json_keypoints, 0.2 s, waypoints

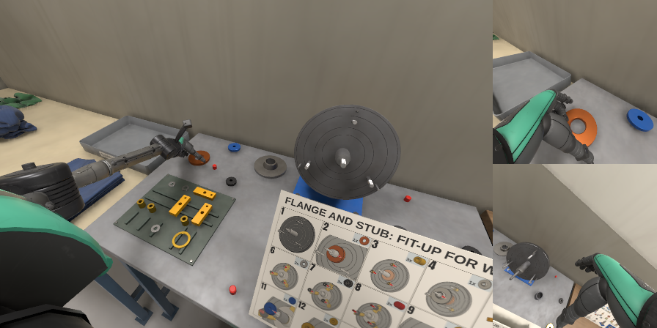R 473 -151 594, 0 0 -100, 100 0 0, 96, tips 15 -12 123, 21 106 124, 4 106 125, -13 107 122, -28 104 102. L 623 526 33, 53 -31 -79, -50 -87 0, 72, tips 15 12 123, 15 -106 124, 6 -43 74, -10 -40 66, -21 -39 59. Base. Head 26 39. Camera 89 37 563, 68 33 -65, 43 -90 -1
{"right": {"points": [473.4, -151.1, 714.0, 415.3, -151.0, 594.1, 531.3, -151.1, 594.0], "thumb": [14.9, -12.0, 123.1], "index": [21.1, 105.6, 124.2], "middle": [3.9, 106.3, 125.3], "ring": [-12.5, 106.7, 121.6], "little": [-28.1, 104.4, 102.2]}, "left": {"points": [558.7, 563.0, 127.9, 599.7, 485.9, 33.7, 645.5, 565.4, 33.2], "thumb": [15.2, 12.3, 123.0], "index": [15.2, -105.6, 123.7], "middle": [5.7, -43.5, 74.0], "ring": [-9.7, -39.9, 66.1], "little": [-20.9, -38.8, 59.4]}, "base": [0.0, 0.0, 0.000], "head": [0.447, 0.684]}

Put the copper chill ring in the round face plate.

{"right": {"points": [473.5, -151.0, 714.0, 415.4, -150.9, 594.0, 531.4, -151.0, 593.9]}, "left": {"points": [558.9, 562.4, 127.6, 600.0, 485.4, 33.3, 645.6, 564.9, 32.9], "thumb": [15.1, 12.0, 123.1], "index": [15.4, -105.7, 124.1], "middle": [6.1, -43.1, 74.5], "ring": [-9.8, -40.0, 65.9], "little": [-21.0, -38.6, 60.2]}}
